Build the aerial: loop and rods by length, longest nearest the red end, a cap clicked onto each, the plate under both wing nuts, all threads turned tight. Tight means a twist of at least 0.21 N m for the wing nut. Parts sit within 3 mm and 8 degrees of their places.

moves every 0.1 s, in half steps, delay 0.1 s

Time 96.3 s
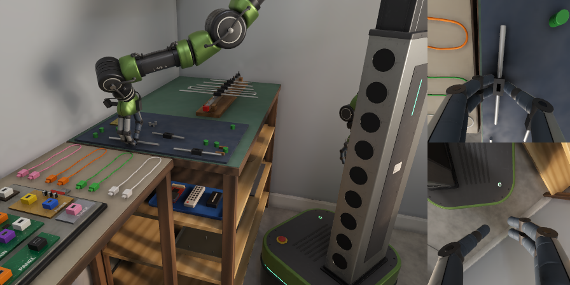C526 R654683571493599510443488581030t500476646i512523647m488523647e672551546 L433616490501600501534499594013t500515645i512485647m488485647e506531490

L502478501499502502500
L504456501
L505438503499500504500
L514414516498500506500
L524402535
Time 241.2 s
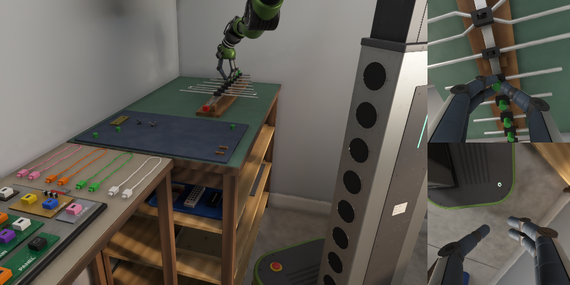C526 R648684511496599511465488593030t500476646i512523647m488523647e659551482 L516600629506600499419505559005t500511645i512490646m488488646e538525535

L499508498
L499506498
L499504498
hold
L501500496
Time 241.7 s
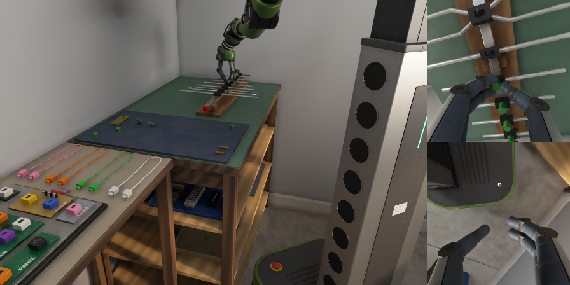C526 R648684511496599511465488593030t500476646i512523647m488523647e659551482 L516602629506600499419505559005t500511645i512490646m488488646e538524536

L501500496
hold
hold
Lt500497499i500503499m500504499
Lt500499500i500500501m500500501
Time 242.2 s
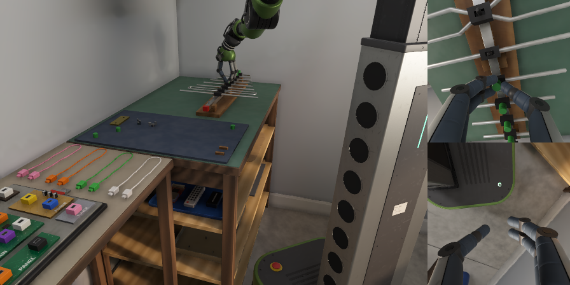C526 R648684511496599511465488593030t500476646i512523647m488523647e659551482 L516602629506600499419505559005t500511645i512490646m488488646e538524536

Lt500501500i500498500m500498500
Lt500503500i500497500m500497500
Lt500504499i500496499m500496499
Lt500506500i500494500m500494500
hold
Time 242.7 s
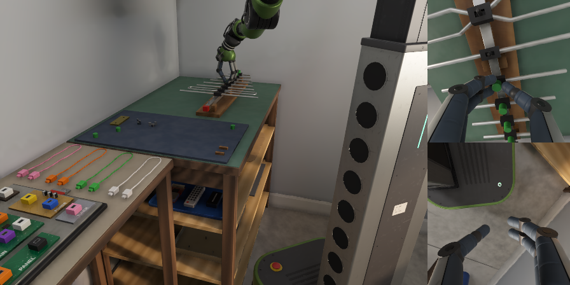C526 R648684511496599511465488593030t500476646i512523647m488523647e659551482 L516602629506600499419505559011t500514645i512487646m488485646e538524536

Lm500499500
L501492498m500501500
L501484496
L503478495501500502500t500495500i500505500m500504501
L505476495502500509500
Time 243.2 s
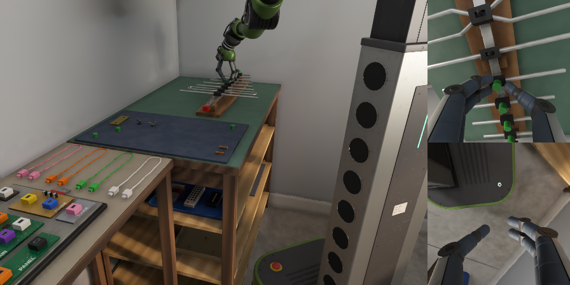C526 R648684511496599511465488593030t500476646i512523647m488523647e659551482 L516601629506600499419505559019t500519645i512482647m488482646e538524535

L507478496501500513500t500495500i500505500m500504500
L507486496t500495500i500505500m500506500
L506492493t500495500i500505500
Lt500495500i500505500m500505500
Lt500495500i500505500m500506500
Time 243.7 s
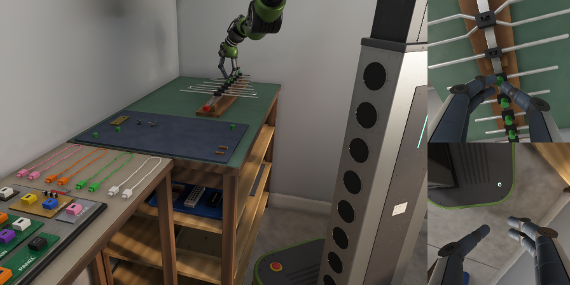C526 R648684511496599511465488593030t500476646i512523647m488523647e659551482 L517598628500600500419500559005t500511645i512489647m488488647e540527533

Lt500496500i500505500m500506500
Lt500499499i500502499m500501499
Lt500495498i500504498m500504498
L501502498t500492497i500506498m500506498
L500508500t500492497i500507498m500506498
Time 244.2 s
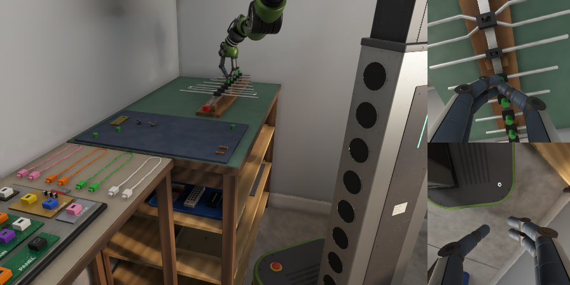C526 R648684511496599511465488593030t500476646i512523647m488523647e659551482 L517597628500600500419500559000t500506645i512495646m488494646e540527533

L501514498t500496499i500504499m500503499
L501518498t500499500i500502500m500501500
L502524494
L500534492t500497499i500504498m500504499
L501538490t500495498i500507497m500506497
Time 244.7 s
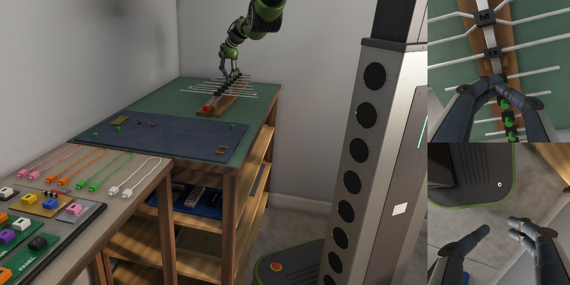C526 R648683511496599511465488593030t500476646i512523647m488523647e659551482 L517599628500600500419500559000t500503644i512495647m488495647e540526534

L501540490t500495498m500507497
L503540488
hold
L501534488
L501522490
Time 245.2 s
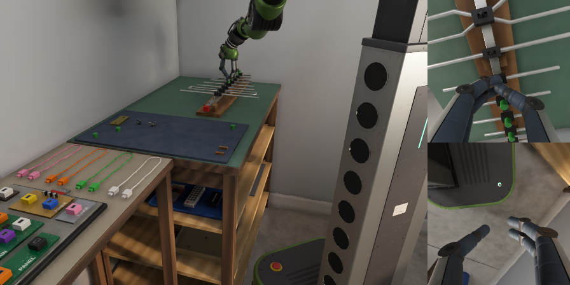C526 R648684511496599512465488593030t500476646i512523647m488523647e659551482 L517600629499600502419499559000t500501642i512496647m488493647e540525534

L501512490
L500502492
L502494494
L502486494
L501484496i500506497
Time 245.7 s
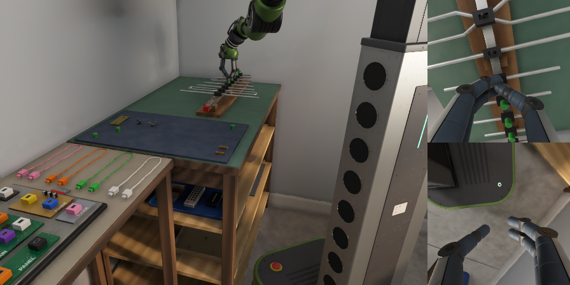C526 R648684512496599511465488593030t500476646i512523647m488523647e659551482 L517599628500600500419500559000t500502643i512496647m488494647e540526534

L499486496t500496498i500505497m500506497
hold
Li500506497
Lt500495498
hold
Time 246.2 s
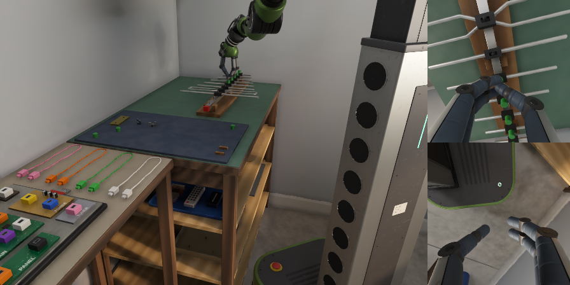C526 R648684511496599511465488593030t500476646i512523647m488523647e659551482 L517598628500600500419500559000t500502643i512496646m488496646e540527533

hold
Lt500498500i500503499m500503499
Lt500501500i500502499m500501499
Lt500501500
Li500502499m500501499
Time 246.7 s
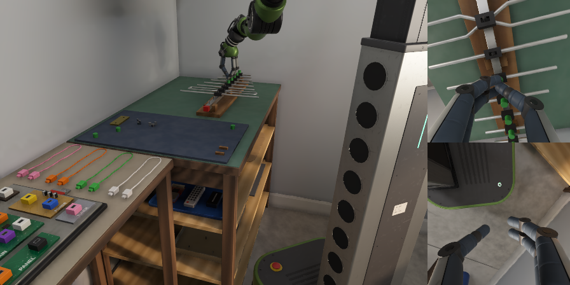C526 R648684511496599511465488593030t500476646i512523647m488523647e659551482 L517597628500600500419500559000t500503644i512496646m488495646e540527533

Lm500502499
hold
hold
hold
hold
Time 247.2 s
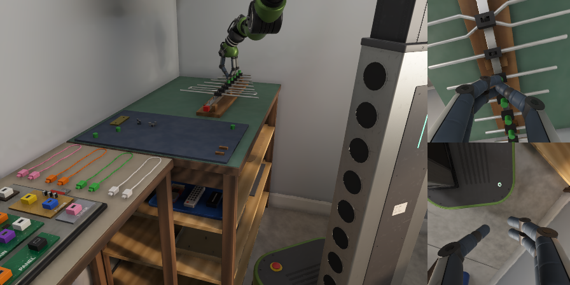C526 R648684511496599511465488593030t500476646i512523647m488523647e659551482 L517598628500600500419500559000t500503644i512496646m488495646e540527533

hold
L501498498
L501490498
L497480495i500501499
L483476479500498500500t500504501i500497500m500498500
L463480459500496500500t500511501i500491500m500492500
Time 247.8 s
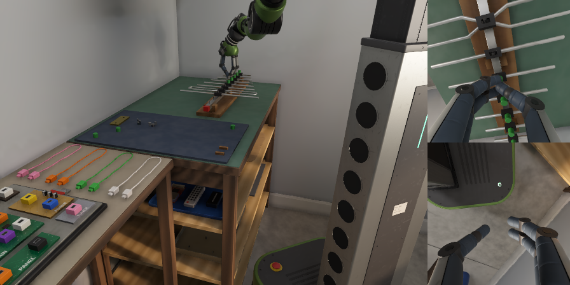C526 R648684512496599511465488593030t500476646i512523647m488523647e659551482 L517596628500600500419500559000t500503644i512495646m488495646e540527532

L439488434500494500500t500516502i500487501m500488501
L421494415500492500500i500488500m500489500
L407498399500488500500i500493500m500493500
L400500393500486500500t500502500
L397500390500486500500
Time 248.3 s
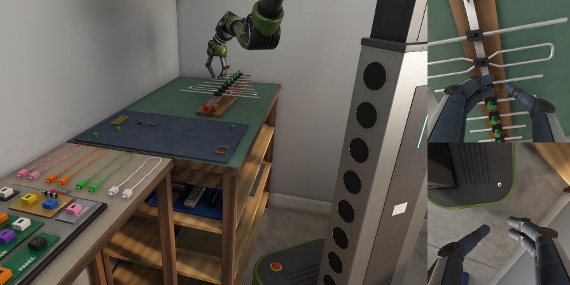C526 R648684511496599511465488593030t500476646i512523647m488523647e659551482 L501594611500600500415500553020t500519646i512482646m488483646e536538519

L397500390500486500500
L397500390500484500500
L397498390500482500500
L397498390499482502500
L398500391499482502500
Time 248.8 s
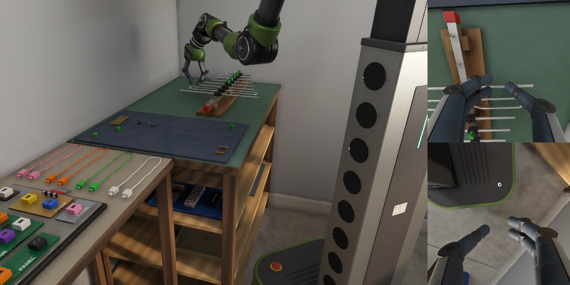C526 R648684511496599511465488593030t500476646i512523647m488523647e659551482 L478594586501600501409500542020t500519645i512482646m488482646e531546502

L398500391498482501500
L399500389498482499500
L397498390500482500500
L397498390499482502500
L398500391499480502500
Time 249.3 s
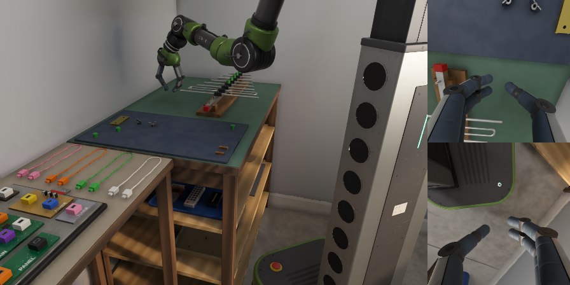C526 R648684511496599511465488593030t500476646i512523647m488523647e659551482 L454594562501600501404501529020t500519645i512482646m488482646e527549492

L398498391499480502500
L398498391500482500500
L398498391499482502500
L399500389498482501500
L399498389499482502500
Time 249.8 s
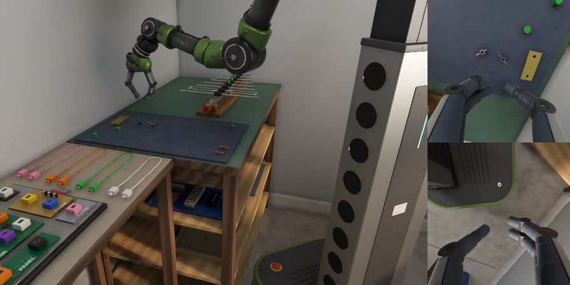C526 R648683511496599511465488593030t500476646i512523647m488523647e659551482 L431594537500600501401500515020t500519645i512482646m488482646e520548486

L397496390499484502500
L398498391500486500500
L400502391499486502500
L405510397499486502500
L423532416499488502500
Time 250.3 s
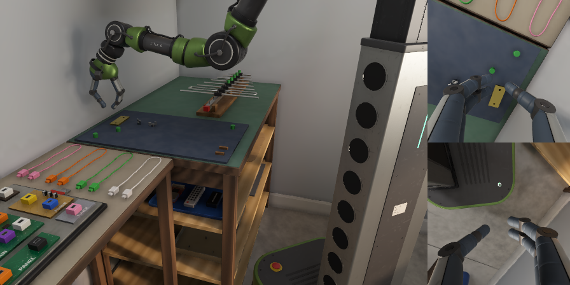C526 R648683511496599511465488593030t500476646i512523647m488523647e659551482 L407595512500600501400500502020t500519645i512482646m488482646e507544482

L445554440499492502500
L473560468499494502500
L491552485
L501534496
L502520499
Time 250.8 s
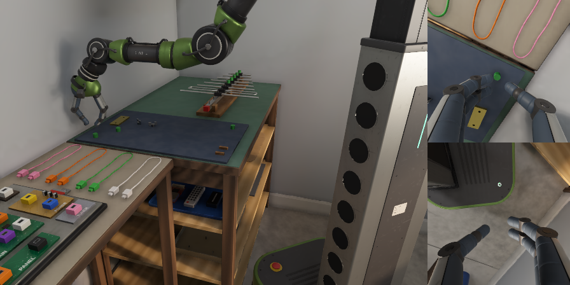C526 R648683511496599511465488593030t500476646i512523647m488523647e659551482 L398606502500600500400500497020t500519645i512482646m488482646e498540480

L502508501500500500500
hold
hold
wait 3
L504496499
L506496500
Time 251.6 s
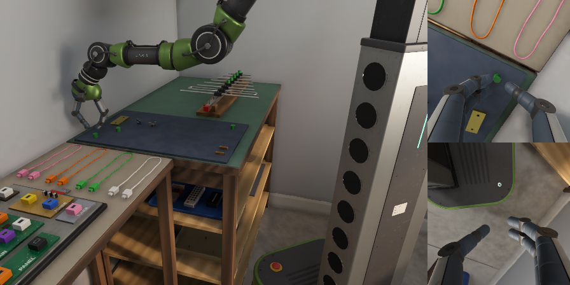C526 R648683511496599511464488593030t500476646i512523647m488523647e659551482 L398608502500600500400500497020t500519645i512482646m488482646e498539480

hold
hold
hold
L502506501
L499514502
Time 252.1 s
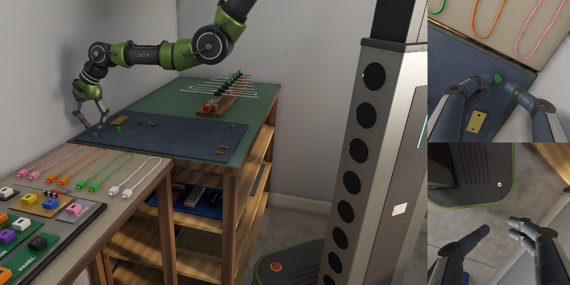C526 R648683511496599511465488593030t500476646i512523647m488523647e659551482 L398608502500600500400500497020t500519645i512482646m488482646e498540480

L499524502
L502528501
L502528499
L502522499
L502514499498500501500
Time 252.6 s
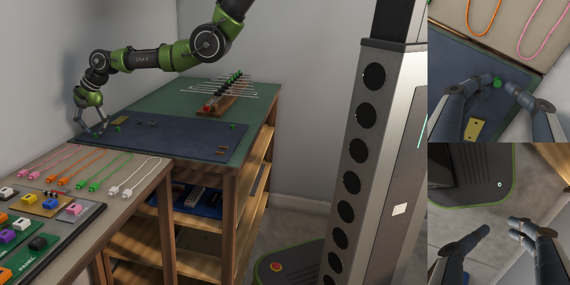C526 R648683511496599511465488593030t500476646i512523647m488523647e659551482 L398614502500600500400500497020t500519645i512482646m488482646e497539480

L502508499
hold
hold
hold
L502498499t500496500i500504500m500504500
Lt500495500i500505500
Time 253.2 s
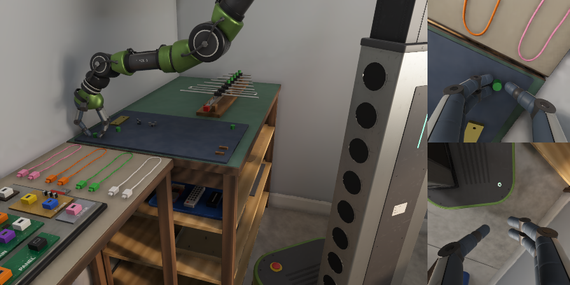C526 R648683511496599511465488593030t500476646i512523647m488523647e659551482 L398616502500600499400500497020t500519645i512482646m488482646e496538481

Lt500495500m500505500
Lt500495500i500505500m500505500
Lt500495500i500505500m500505500
L502498499t500497500i500505500m500502500
Lt500499500i500501500
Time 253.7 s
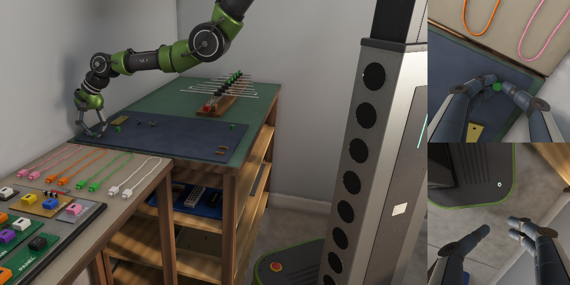C526 R648683511496599511465488593030t500476646i512523647m488523647e659551482 L398616502500600499400500497008t500513646i512488647m488487647e496538481

Lt500496498i500502499m500503499
Lt500492497i500505498m500506498
Lt500490496i500507497m500508497
Lt500491496
Li500507497m500508497
hold
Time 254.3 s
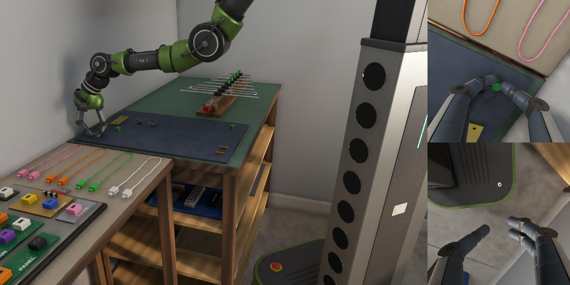C526 R648683511496599511465488593030t500476646i512523647m488523647e659551482 L398616502500600499400500497005t500511645i512489647m488488647e496538481

hold
L502488499
L502476499
L502454499
L506434502
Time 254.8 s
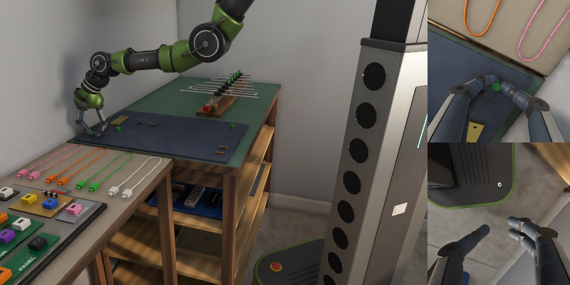C526 R648683511496599511465488593030t500476646i512523647m488523647e659551482 L398614502500600499400500497005t500511645i512489646m488488647e497539481

L517412513
L534402530
L559418557
L584446580
L599472594
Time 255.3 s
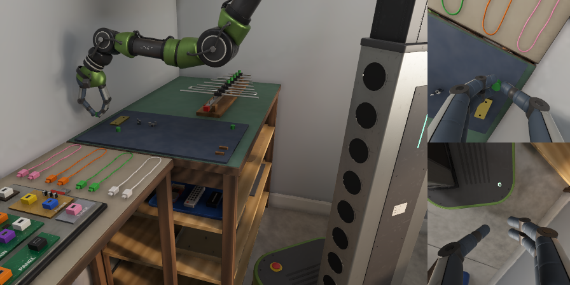C526 R648683511496599511465488593030t500476646i512523647m488523647e659551482 L403597507499600499400499497005t500511645i512489646m488488647e503542481

L604488600
L606496600
L608498601
L608498601
L608498601
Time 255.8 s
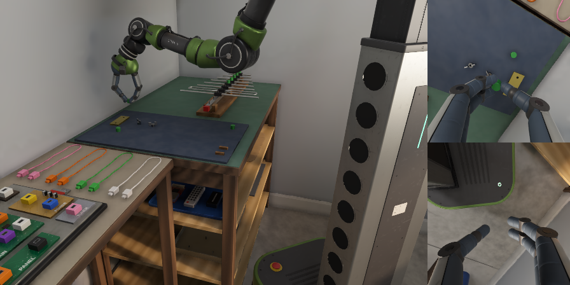C526 R648683511496599511465488593030t500476646i512523647m488523647e659551482 L426593530499600499400499497005t500511645i512489646m488488647e517547486

L606498600
L606498600
L606498600
L606498600
L606498600
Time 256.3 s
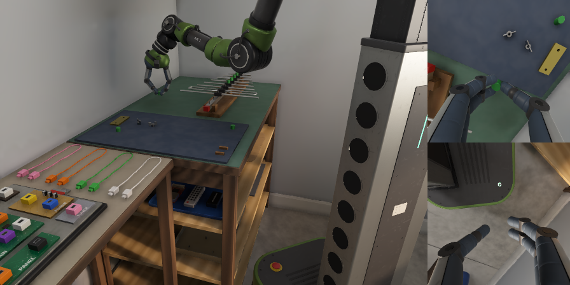C526 R648684511496599511465488593030t500476646i512523647m488523647e659551482 L449593553499600499400499497005t500511645i512489646m488488647e525549491

L606498600
L606498600502500499500
L605498602
L606498600
L606496600
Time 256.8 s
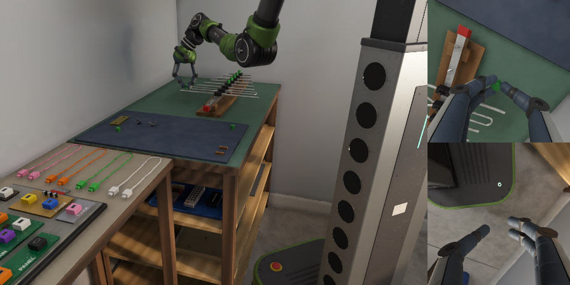C526 R648684511496599511465488593030t500476646i512523647m488523647e659551482 L473593576499600500400499497005t500511645i512489646m488488647e530546501

L606498600
L606498600
L604498600
L601496597t500493497i500507497m500509496
L593498588
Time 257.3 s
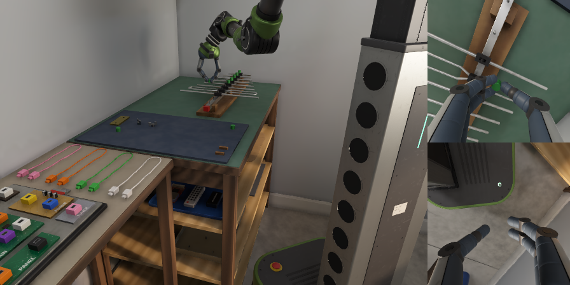C526 R648684511496599511465488593030t500476646i512523647m488523647e659551482 L497593600499600500400499497005t500511645i512489646m488488647e535539517

L578500572
L552512547
L527522524
L510524509
L502518501
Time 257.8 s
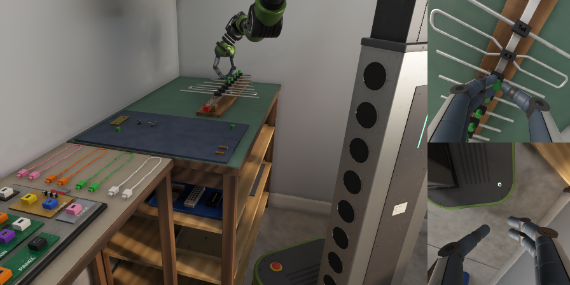C526 R648684512496599511465488593030t500476646i512523647m488523647e659551482 L512595615499600500400499497005t500511645i512490646m488489646e540530530

hold
hold
hold
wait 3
L497500497
hold
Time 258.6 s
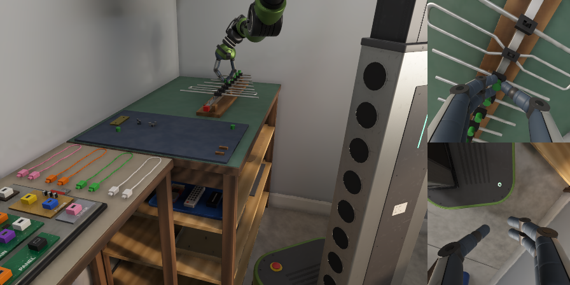C526 R648684511496599511465488593030t500476646i512523647m488523647e659551482 L513598615500600500400500497005t500511645i512490646m488489646e540529531

hold
hold
L499500498501500496500
L499500498504500493500
L499504498504500491500
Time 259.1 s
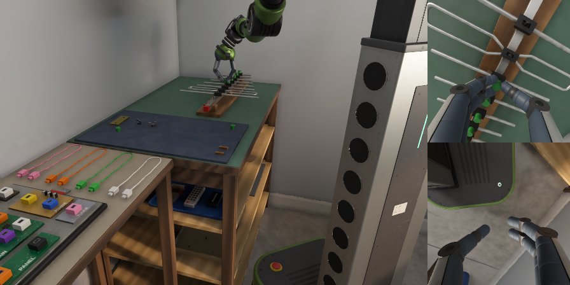C526 R648684511496599511465488593030t500476646i512523647m488523647e659551482 L512598615501600500400501497005t500511645i512490646m488489646e540529531

L499508498504500491500
L499510496
L499512496501500496500
L499512496
L501510498
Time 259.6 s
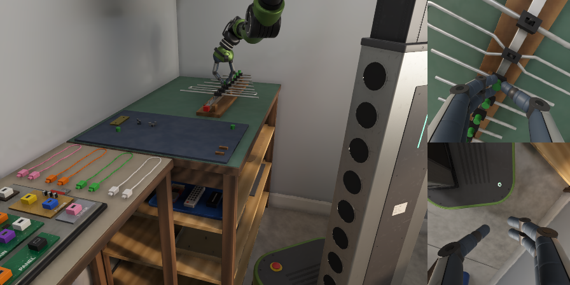C526 R648684511496599511465488593030t500476646i512523647m488523647e659551482 L512600615506600502400506497005t500511645i512490646m488489646e538530529

L501508498
L501506498t500493498m500507498
hold
hold
hold
